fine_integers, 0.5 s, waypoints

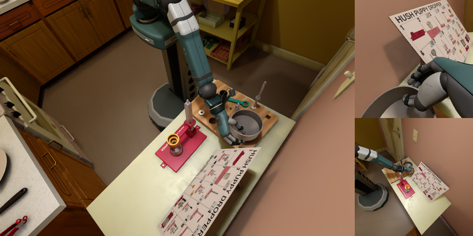R 174 759 109, -45 70 -56, 87 48 -10, 22, tips 16 28 124, 23 66 125, 6 65 124. Base. Camera 518 873 788, -26 -46 -85, -76 64 -11
17432,75856,10946,-11794,-18719,-4960,2232,1566,2818,12357,2325,6552,12489,650,6549,12434,0,0,0

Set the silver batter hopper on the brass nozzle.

17436,75884,10915,-11819,-18722,-4971,1074,1503,3429,12436,2398,5724,12567,649,5833,12522,-6,0,-2
